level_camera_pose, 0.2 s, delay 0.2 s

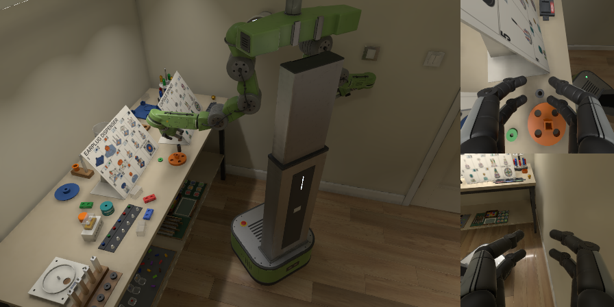R 588 991 1747, -78 54 32, 38 0 92, 40, tips 18 -28 147, 18 28 146, -18 28 146, -18 -28 147. L -315 1042 1399, 20 82 54, 95 -3 -30, 34, tips 18 25 147, 18 -25 147, -18 -25 147, -18 25 147. Base. Camera 1150, -1 64 77, 100 1 0
R647748687422554532538500592040t500500500i500500500m500500500r500500500 L421760600520582554595497470034t500500500i500500500m500500500r500500500 B500500500

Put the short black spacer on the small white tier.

Rt500501500r500500499 L425765602522581554593500462034
